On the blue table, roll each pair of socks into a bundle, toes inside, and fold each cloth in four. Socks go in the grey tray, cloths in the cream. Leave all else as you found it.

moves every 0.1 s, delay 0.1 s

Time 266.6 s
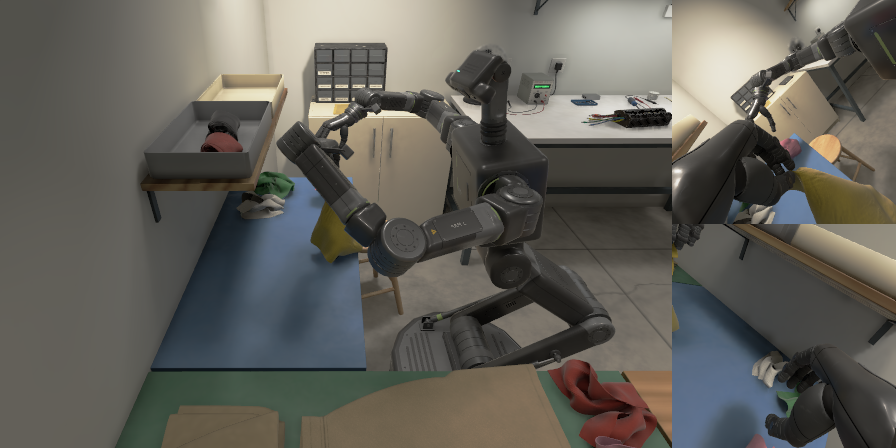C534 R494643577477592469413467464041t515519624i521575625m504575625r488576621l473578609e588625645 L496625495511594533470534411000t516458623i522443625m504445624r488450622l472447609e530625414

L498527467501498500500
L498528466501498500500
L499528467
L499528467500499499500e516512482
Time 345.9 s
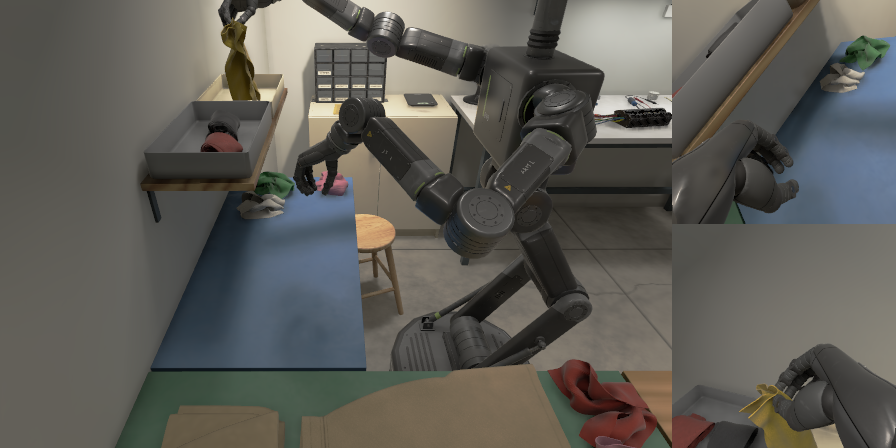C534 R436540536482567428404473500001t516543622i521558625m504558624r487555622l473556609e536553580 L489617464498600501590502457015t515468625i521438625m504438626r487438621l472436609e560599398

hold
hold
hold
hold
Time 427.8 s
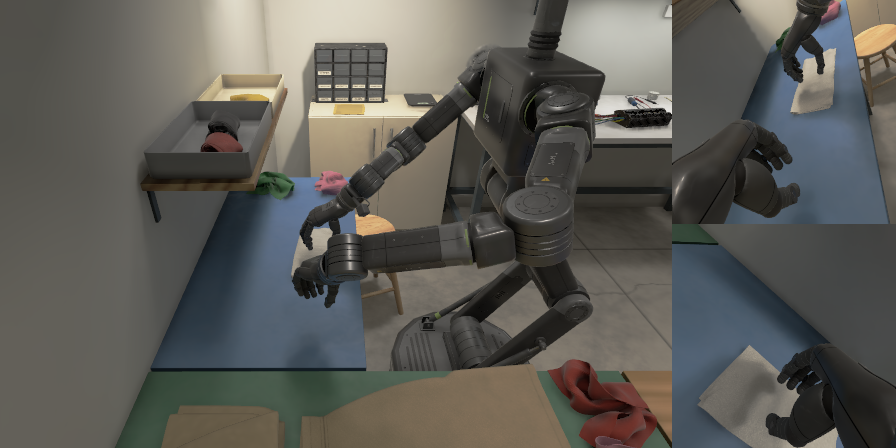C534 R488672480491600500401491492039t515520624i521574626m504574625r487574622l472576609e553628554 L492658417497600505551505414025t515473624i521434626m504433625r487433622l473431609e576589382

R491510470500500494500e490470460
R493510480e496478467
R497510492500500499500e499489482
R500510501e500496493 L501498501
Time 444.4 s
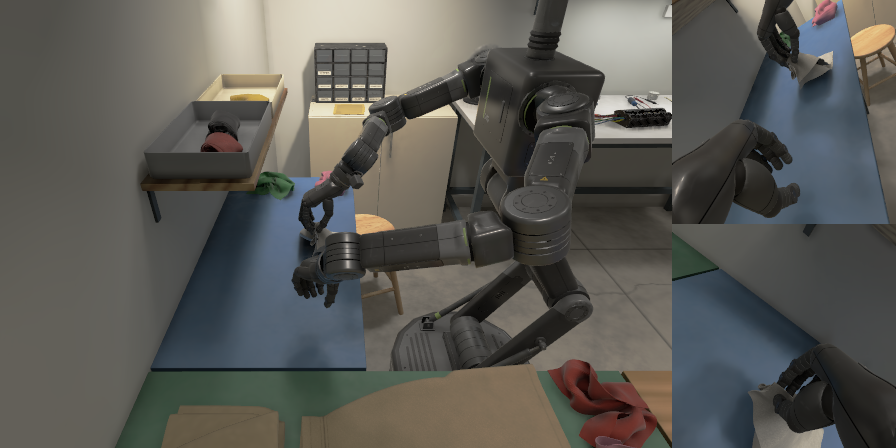C534 R487656479496599490400495492001t516543621i521559625m504559624r487555622l473558610e539607562 L492658416498600504551505414025t515473624i521434626m504433625r487433622l473431609e576589382

hold
hold
hold
R502486510497499501500
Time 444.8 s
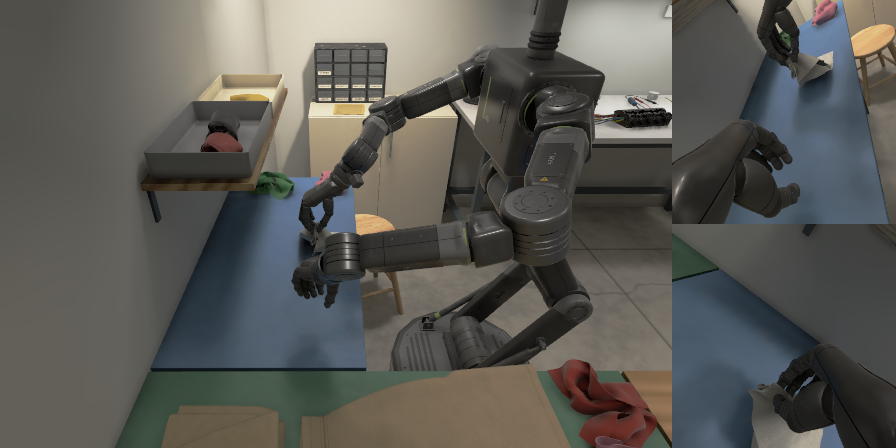C534 R487656478496599490400496492001t516543621i521559625m504559624r487555622l473558610e539607562 L492658416498600504551505414025t515473624i521434626m504433625r487433622l473431609e576589382

R502474520495499501500
R501469525493499501500
R502469523493499501500e499490531
R502469522493499501500
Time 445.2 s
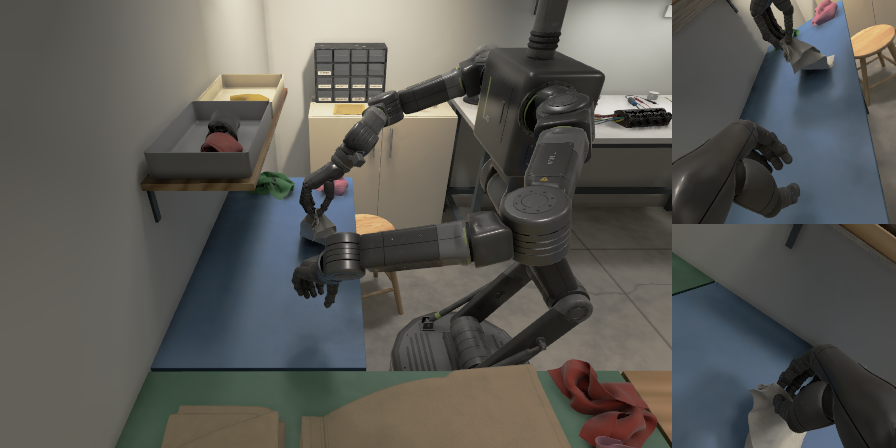C534 R487646486495598482401493491001t516543621i521559625m504559624r487555622l473558610e538605572 L492658417498600504551505414025t515473624i521434626m504433625r487433622l473431609e576589382

R502468522493499501500
R503470522493499500500
R502470523494499501500
R502470524494499501500
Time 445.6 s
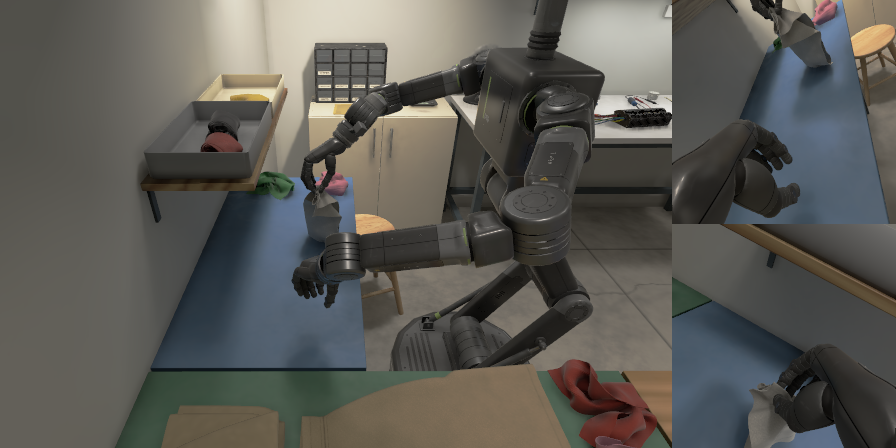C534 R488633495494596472401491491001t516543621i521559625m504559624r487555622l473558610e539601585 L492658416498600504551505414025t515473624i521434626m504433625r487433622l473431609e576589382

R502469523493499501500e506489526
R502467523494499501500e506486526
R501465524496499502500
R501465524497499502500
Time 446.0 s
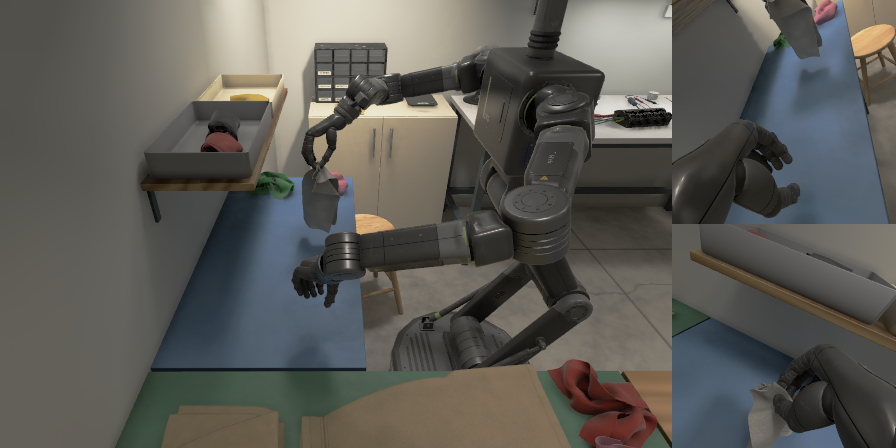C534 R488619504493593464401488490001t516543621i521559625m504559624r487555622l473558610e542597596 L492658416498600504551505414025t515473624i521434626m504433625r487433622l473431609e576589382

R501464524496499502500
R502465525496499502500
R502465525497499502500
R501465525497499502500
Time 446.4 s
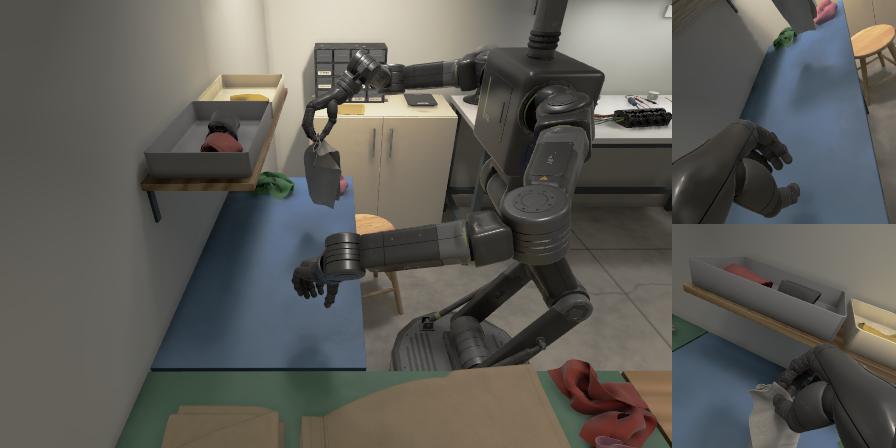C534 R488604514490591459402484490001t516543621i521559625m504559624r487555622l473558610e545592606 L492658416498600504551505414025t515473624i521434626m504433625r487433622l473431609e576589382

R501465524496500502500
R501465524496500502500e510485518
R501465525497499502500
R501465525497499502500
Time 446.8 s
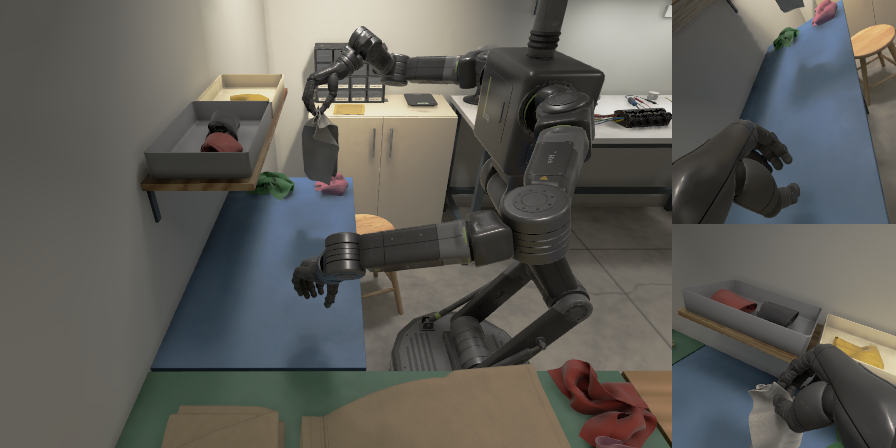C534 R488589524487588454402481490001t516543621i521559625m504559624r487555622l473558610e549586614 L492658416498600504551505414025t515473624i521434626m504433625r487433622l473431609e576589383

R502465524496499502500
R502464525496499502500
R501465525496499502500
R501465524497499502500
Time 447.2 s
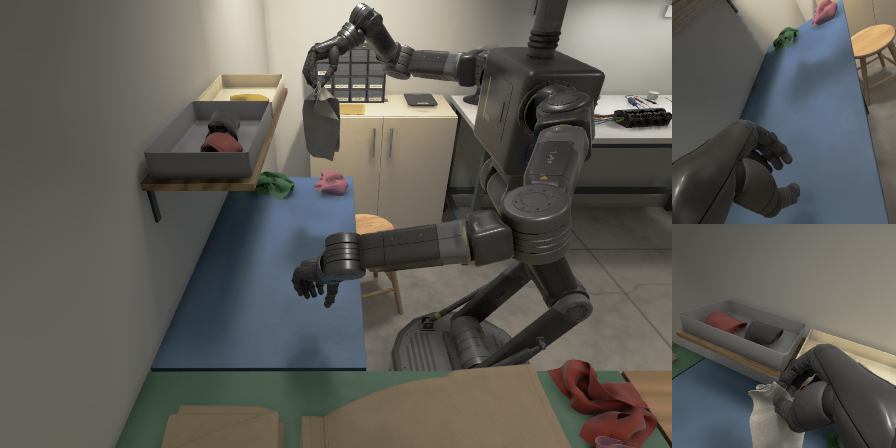C534 R488574534486585449403477489001t517543621i521559625m504559624r487555622l473558610e554580620 L492658416498600504551505414025t515473624i521434626m504433625r487433622l473431609e576589383

R501466524497499502500
R498466523498500503500
R494465521499500504500
R492464520499500503500
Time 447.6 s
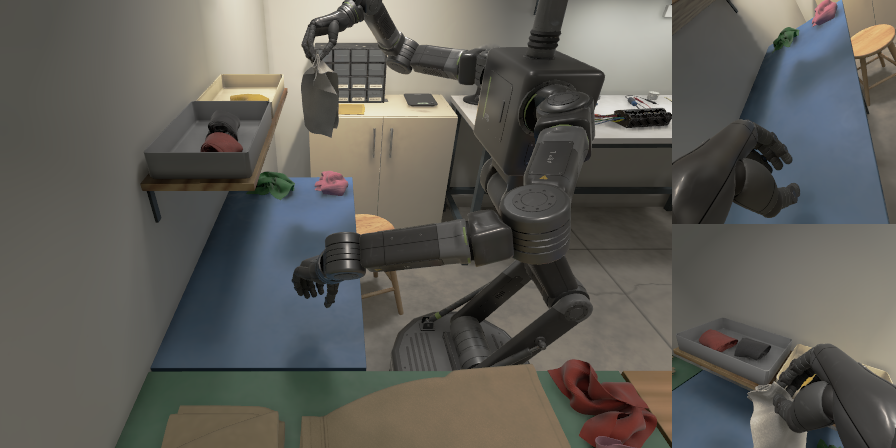C534 R487559544483582446404473490001t517543621i521559625m504559624r487555622l473558610e556576623 L492658417498600504551505414025t515473624i521434626m504433625r487433622l473431609e576589383

R491465520499500503500e498483499
R492465520500500504500
R492465521500501504500
R492464520499500503500
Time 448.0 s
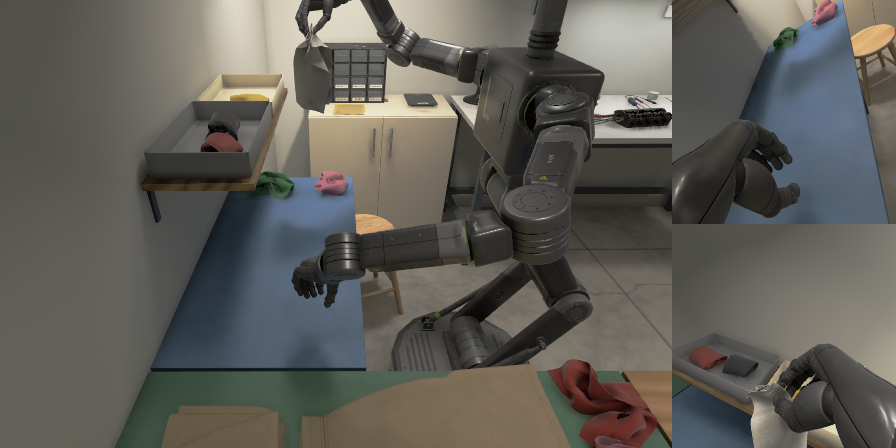C534 R483546552479581445405469490001t517543621i521559625m504559624r487555622l473558610e556569622 L492658417498600504551505414025t515473624i521434626m504433625r487433622l473431609e576589383

R491466519499500503500
R486476514500500503500
R479485509500501503500
R476490507500501503500
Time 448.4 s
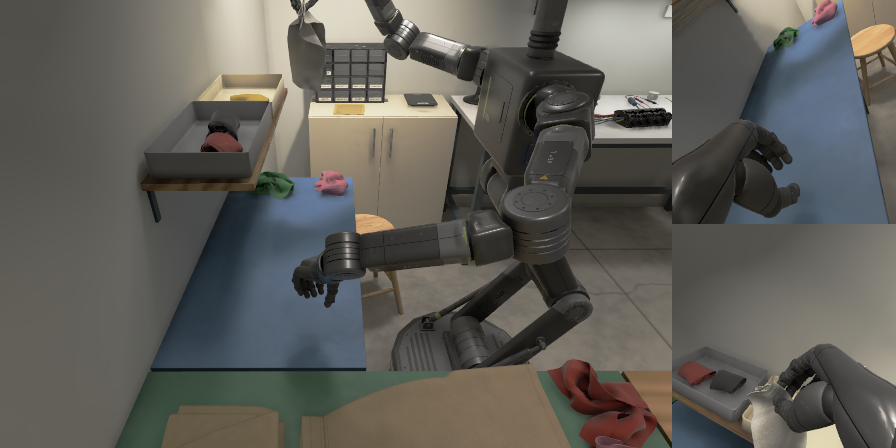C534 R478533559476580445407465490001t517543621i521559625m504559624r487555622l473558610e554563619 L492658417498600504551505414025t515473624i521434626m504433625r487433622l473431609e576589383

R476490507500500503500
R477490507500500503500
R477491507
R478495505499501502500
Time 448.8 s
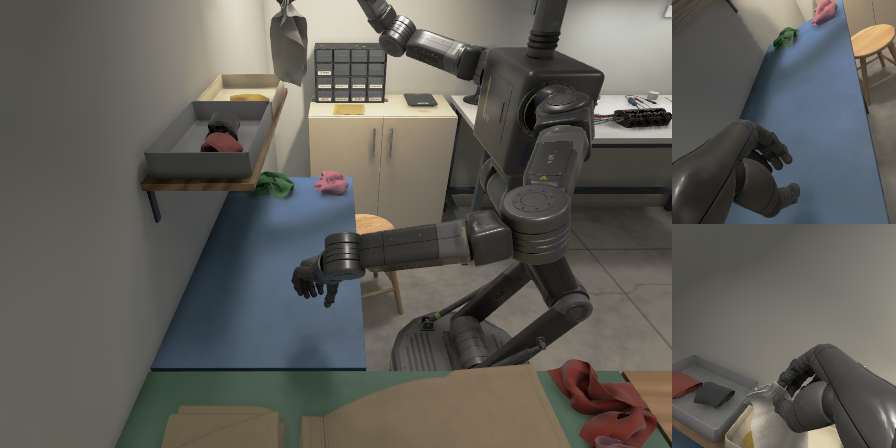C534 R465528562473579445408462490001t517543621i521559625m504559624r487555622l473558610e549559613 L492658417498600504551505414025t515473624i521434626m504433625r487433622l473431609e576589383

R479500503
R480504503500500501500
R480504503
R480503503500500501500
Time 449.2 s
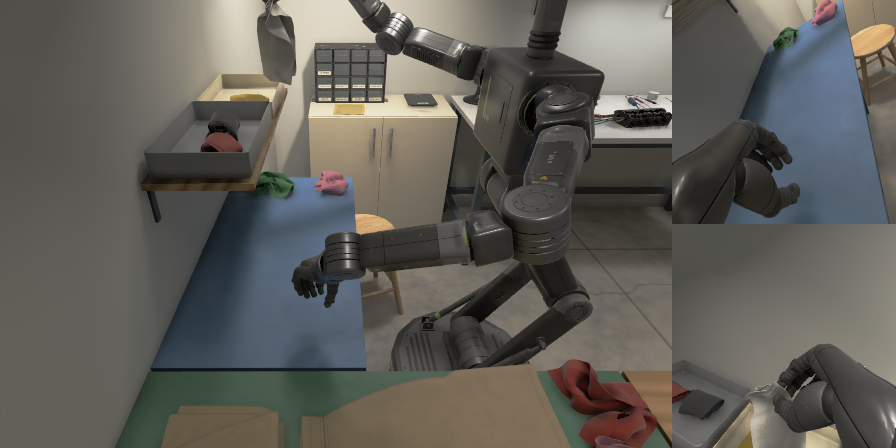C534 R456529563472578444409460490001t517543621i521559625m504559624r487555622l473558610e546557606 L492658417498600504551505414025t515473624i521434626m504433625r487433622l473431609e576589382

R480502503
R480502503500501502500
R481504503
R487507503500500500500
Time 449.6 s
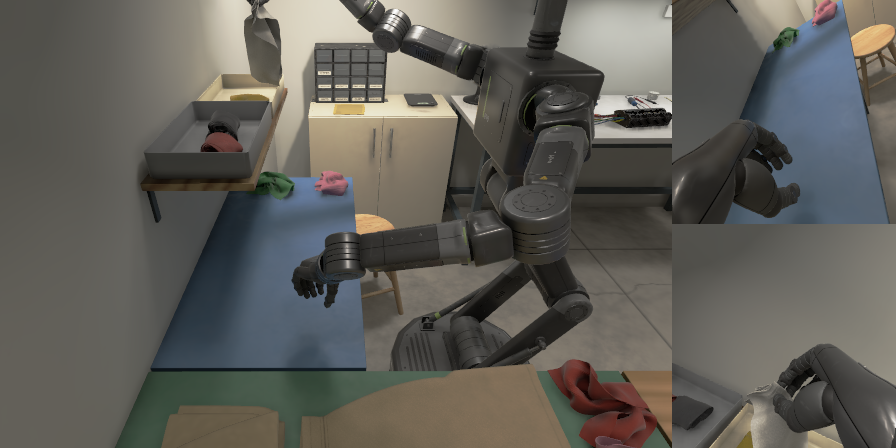C534 R446530564471578445409459490001t517543621i521559625m504559624r487555622l473558610e543553599 L492658416498600504551505414025t515473624i521434626m504433625r487433622l473431609e576589382

R493509502500500498500
R495511502
R496512501500501498500
R496512502500500497500
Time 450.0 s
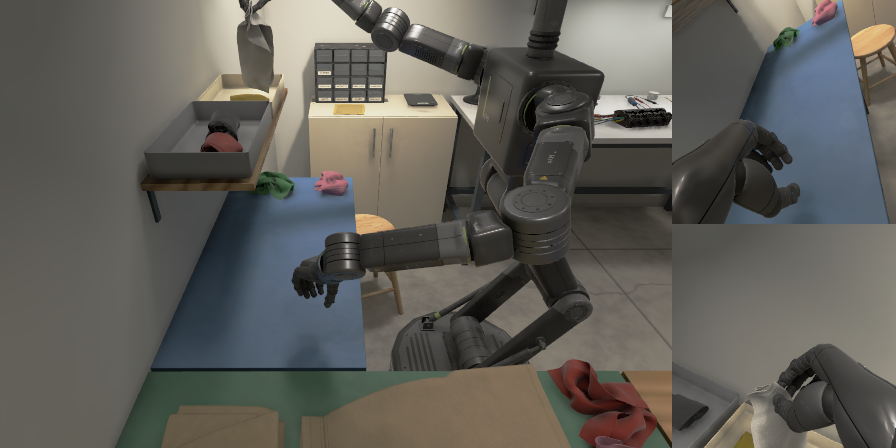C534 R442534565472578445409461490001t517543621i521559625m504559624r487555622l473558610e541552595 L492658416498600504551505414025t515473624i521434626m504433625r487433622l473431609e576589382

R496510502501500497500
R499506501
R501502500
hold
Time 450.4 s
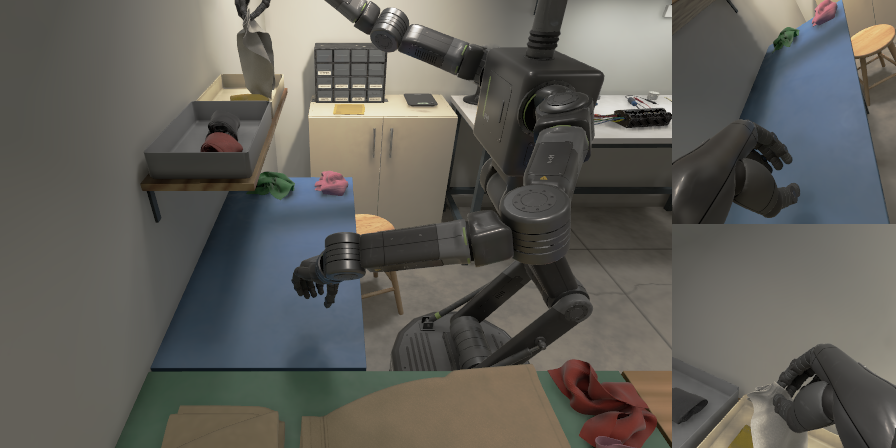C534 R440539565475580445407464490001t517543621i521559625m504559624r487555622l473558610e540552593 L492658416498600504551505414025t515473624i521434626m504433625r487433622l473431609e576589382

hold
hold
hold
hold
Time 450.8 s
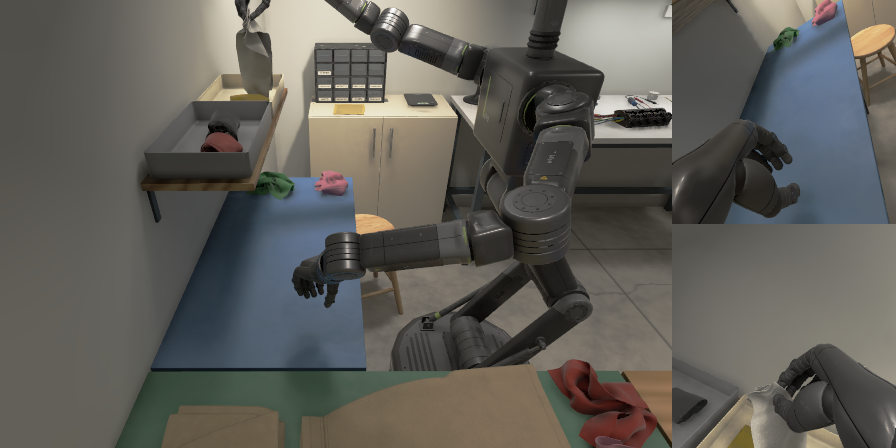C534 R440539565475580445407464490001t517543621i521559625m504559624r487555622l473558610e540552593 L492658416498600504551505414025t515473624i521434626m504433625r487433622l473431609e576589382

hold
hold
hold
hold
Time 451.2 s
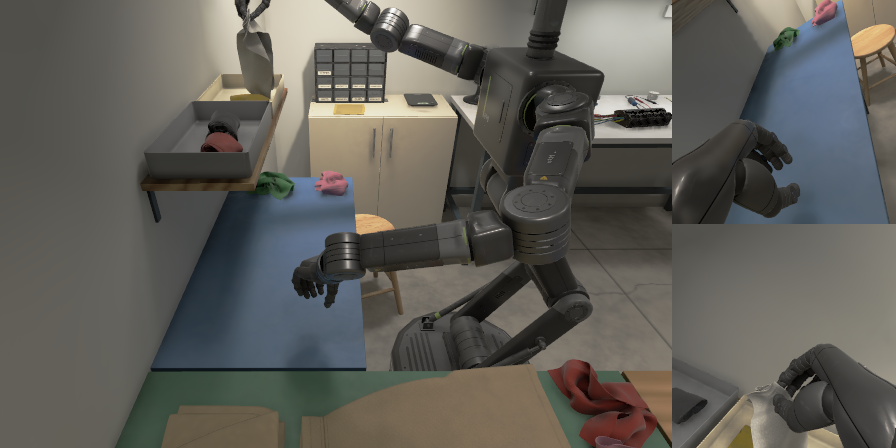C534 R440539565475580445407464490001t517543621i521559625m504559624r487555622l473558610e540552593 L492658416498600504551505414025t515473624i521434626m504433625r487433622l473431609e576589382

hold
hold
hold
hold
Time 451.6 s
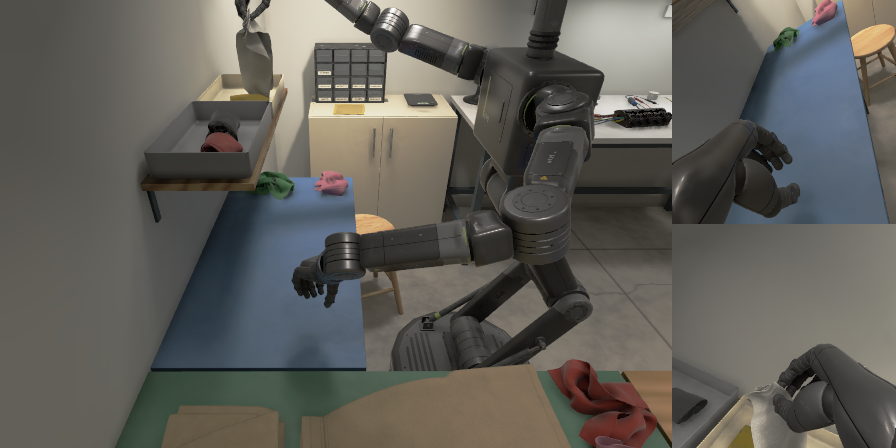C534 R440539565475580445407464490001t517543621i521559625m504559624r487555622l473558610e540552593 L492658416498600504551505414025t515473624i521434626m504433625r487433622l473431609e576589382

hold
hold
hold
hold
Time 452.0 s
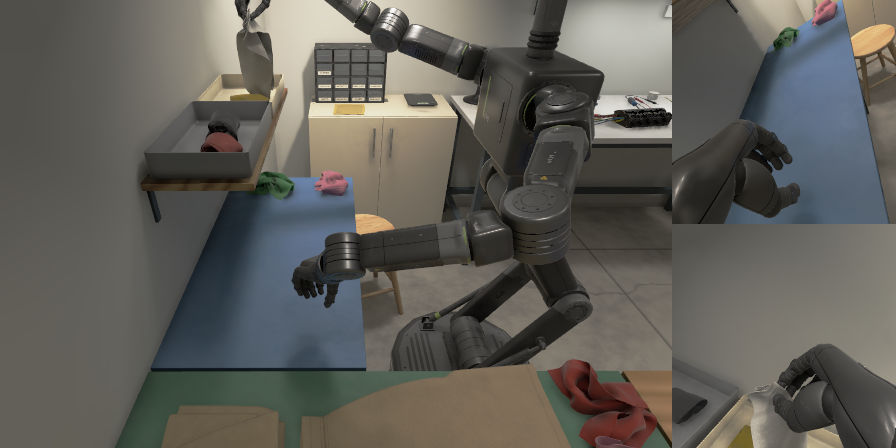C534 R440539565475580445407464490001t517543621i521559625m504559624r487555622l473558610e540552593 L492658416498600504551505414025t515473624i521434626m504433625r487433622l473431609e576589382

hold
hold
hold
hold
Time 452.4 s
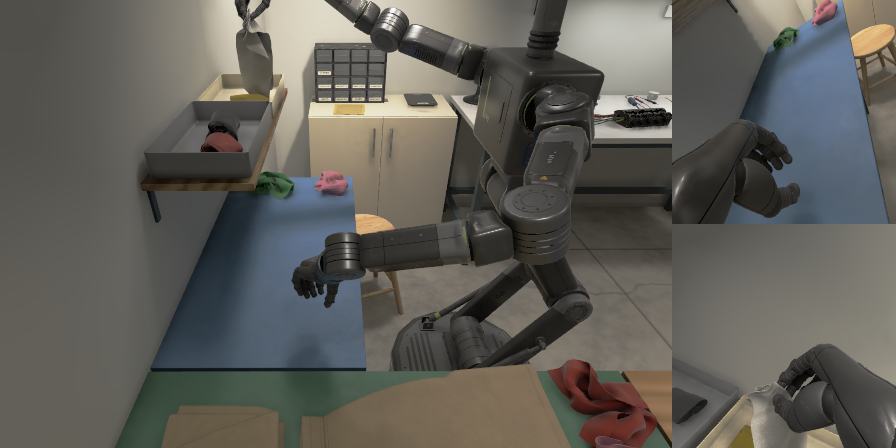C534 R440539565475580445407464490001t517543621i521559625m504559624r487555622l473558610e540552593 L492658416498600504551505414025t515473624i521434626m504433625r487433622l473431609e576589382

hold
hold
hold
hold
hold
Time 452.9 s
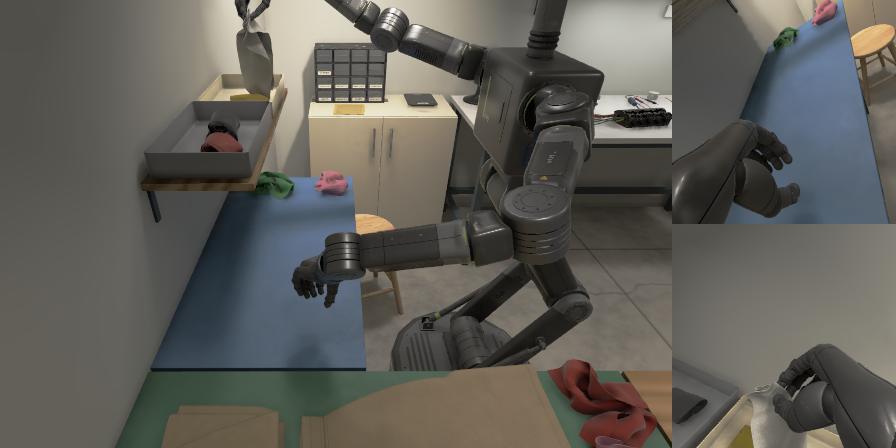C534 R440539565475580445407464490001t517543621i521559625m504559624r487555622l473558610e540552593 L492658416498600504551505414025t515473624i521434626m504433625r487433622l473431609e576589382

hold
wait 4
R502503500501500500500
R502507499502500500500
R502510499503500500500
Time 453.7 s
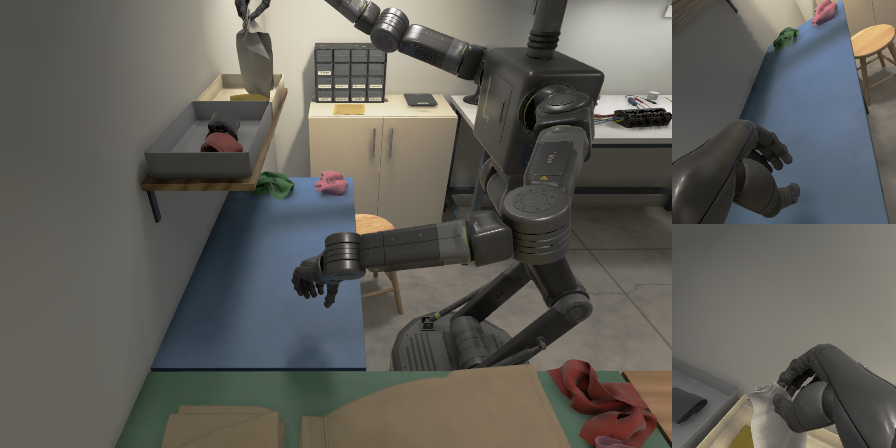C534 R440539565475580446407464490001t517543621i521559625m504559624r487555622l473558610e540552593 L492658416498600504551505414025t515473624i521434626m504433625r487433622l473431609e576589382

R502509500503499501500
R501508504502500500500
R501506509502501500500
R501506511
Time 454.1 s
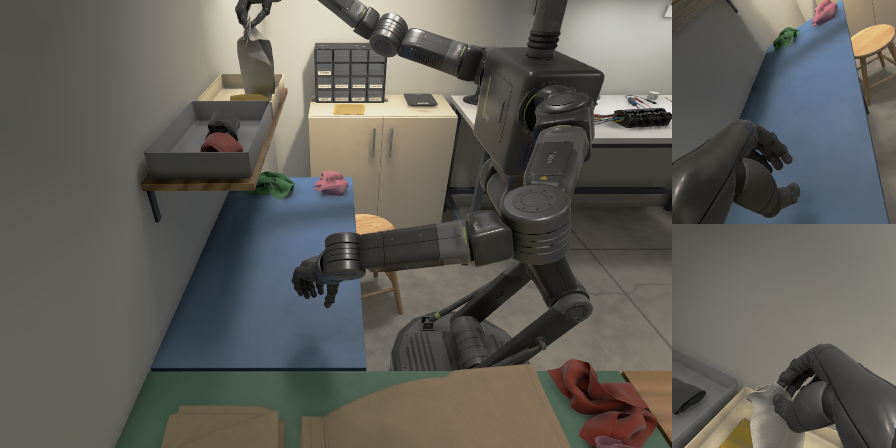C534 R440543564475582449407464488001t517543621i521559625m504559624r487555622l473558610e540556595 L492658416498600504551505414025t515473624i521434626m504433625r487433622l473431609e576589382

R502506512501500500500
R501506512502500500500
R501506512502501500500
R501508514502501499500
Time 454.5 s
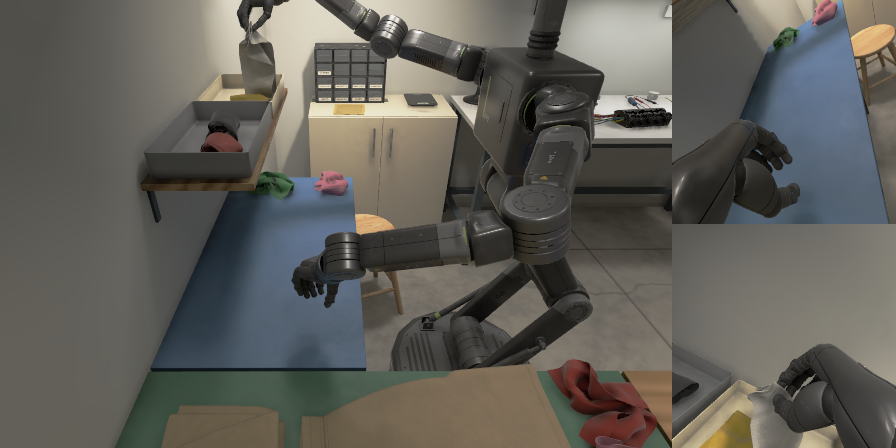C534 R440547569475584451407465488001t517543621i521559625m504559624r487555622l473558610e541557597 L492658417498600504551505414025t515473624i521434626m504433625r487433622l473431609e576589382

R501511517e504501507
R501512518501500500500e503502508
R501512518502501500500
R501512517502501499500
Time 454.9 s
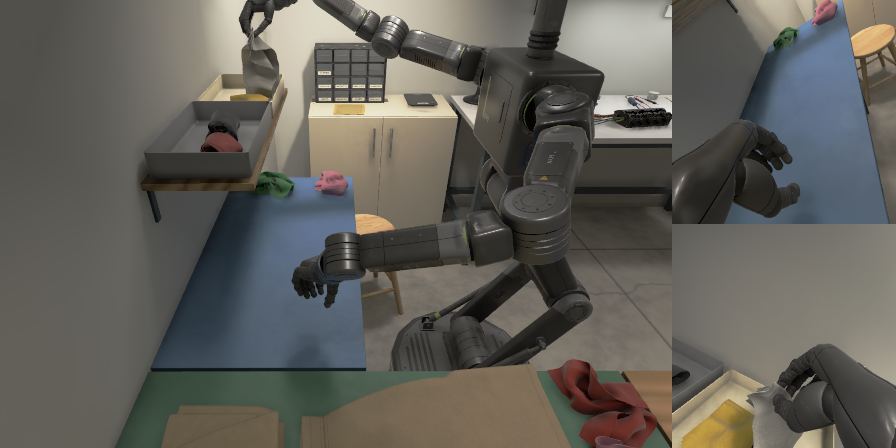C534 R440551575475585453407466488001t517543621i521559625m504559624r487555622l473558610e542558600 L492658416498600504551505414025t515473624i521434626m504433625r487433622l473431609e576589382

R501512517
R501514516501500499500
R501516515502501499500
R502516513
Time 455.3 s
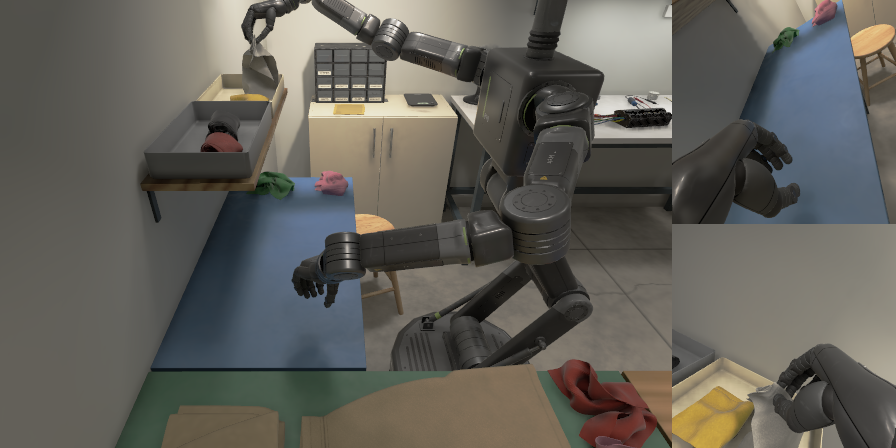C534 R439558583476586456406467488001t517543621i521559625m504559624r487555622l473558610e542560602 L492658417498600504551505414025t515473624i521434626m504433625r487433622l473431609e576589382

R502516513502501500500
R501516514
R501516513501501499500
R501516512
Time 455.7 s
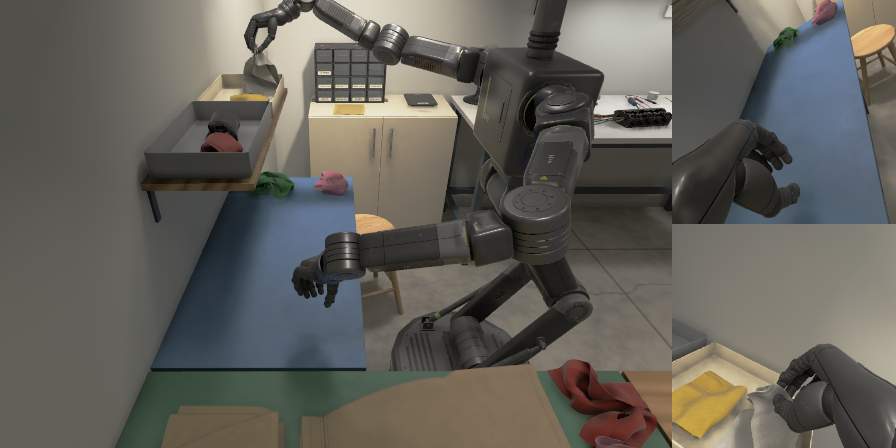C534 R439565589475588459406468489001t517543621i521559625m504559624r487555622l473558610e543565605 L492658417498600504551505414025t515473624i521434626m504433625r487433622l473431609e576589382

R501514512501500499500
R501509508
R502503503501500500500
R502499500
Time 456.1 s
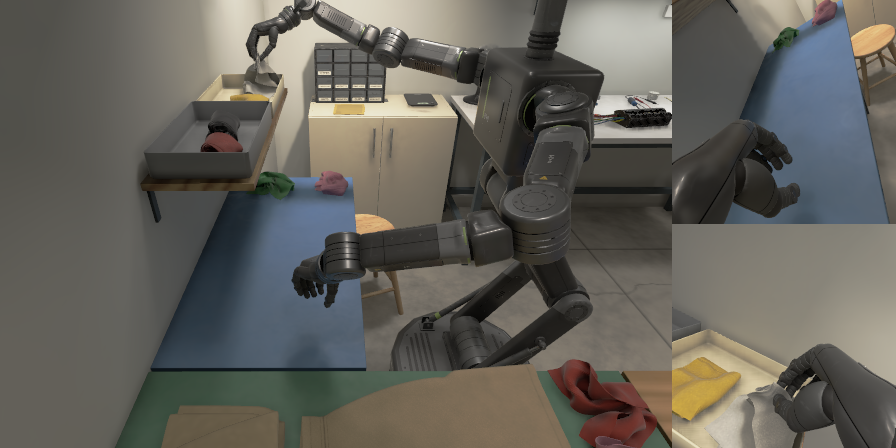C534 R439572593477588460405470489001t517543621i521559625m504559624r487555622l473558610e544567606 L492658417498600504551505414025t515473624i521434626m504433625r487433622l473431609e576589382

hold
hold
hold
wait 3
R502487492503501501500
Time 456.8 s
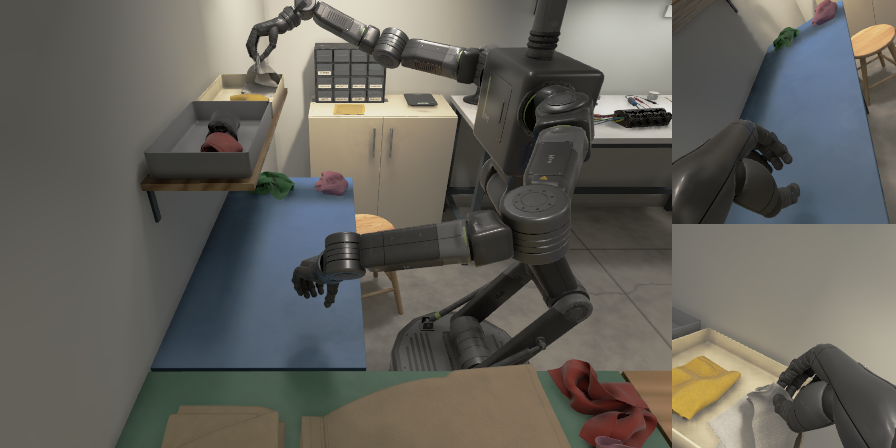C534 R439572593477589460405470488001t517543621i521559625m504559624r487555622l473558610e544567606 L492658417498600504551505414025t515473624i521434626m504433625r487433622l473431609e576589382

R501475484506502501500
R501470480508502501500
R502470480508501501500
R502470480508501501500
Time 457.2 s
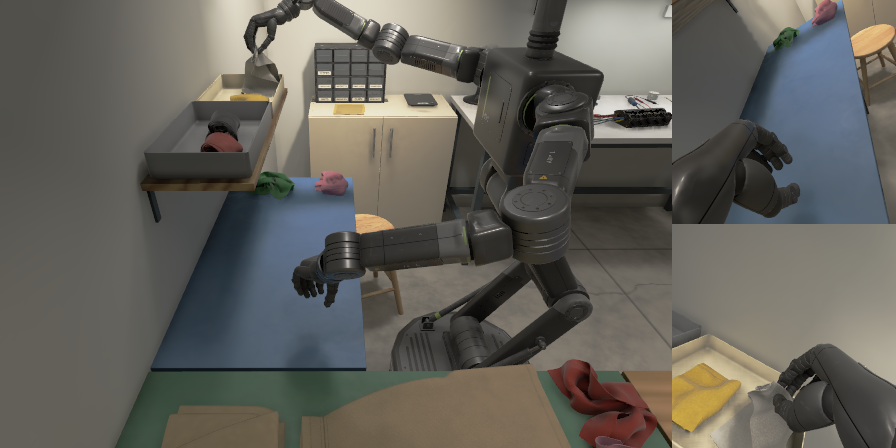C534 R439565589475591466405470488001t517543621i521559625m504559624r487555622l473558610e543563604 L492658417498600504551505414025t515473624i521434626m504433625r487433622l473431609e576589382

R501471481507502501500
R501478482507502501500
R501485483507501501500
R501489483508501501500
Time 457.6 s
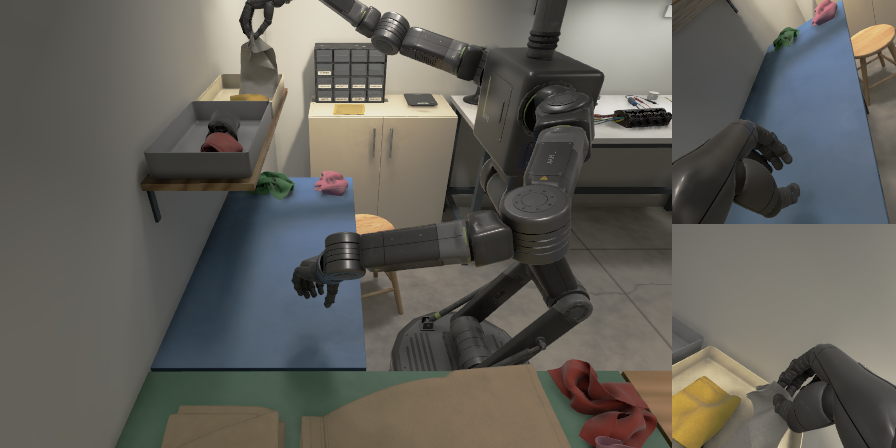C534 R439552580473594478406470487001t517543621i521559625m504559624r487555622l473558610e541554597 L492658416498600504551505414025t515473624i521434626m504433625r487433622l473431609e576589382

R501488483508501500500
R501488483507501500500
R502488483507501501500
R502489484507501501500
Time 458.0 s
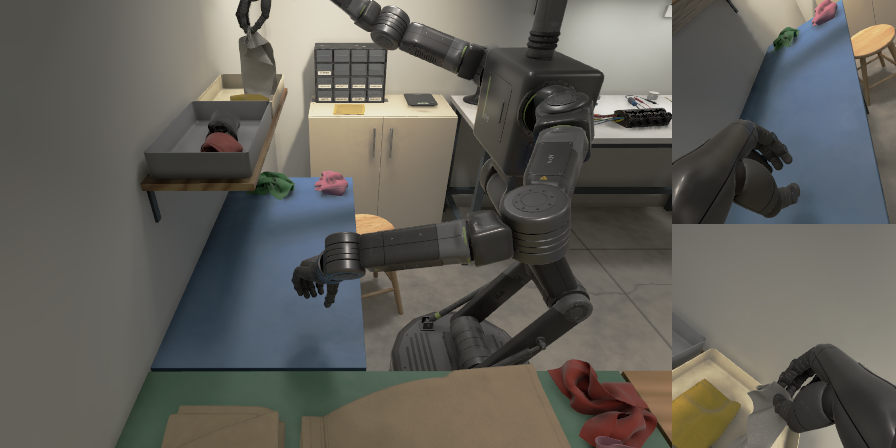C534 R439548573472596489405471485001t517543621i521559625m504559624r487555622l473558610e540550591 L492658417498600504551505414025t515473624i521434626m504433625r487433622l473431609e576589382

R501488484508501501500
R501488484508502501500
R501489483507502500500
R501489484507501500500
